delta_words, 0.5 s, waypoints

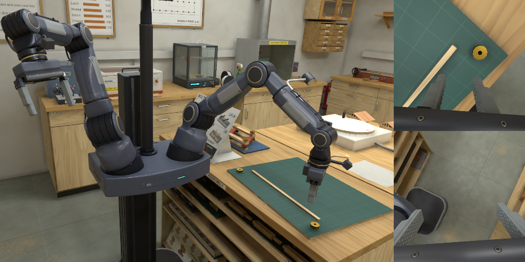R -381 235 824, 36 91 -20, -48 0 -88, 110. L 434 567 972, -1 100 0, -50 0 -87, 40. Base. Camera 675, 1 33 94, 100 -4 0

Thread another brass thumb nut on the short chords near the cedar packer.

R right 0 cw 1 L right 3 up 1 near 52 ccw 1 B500500500
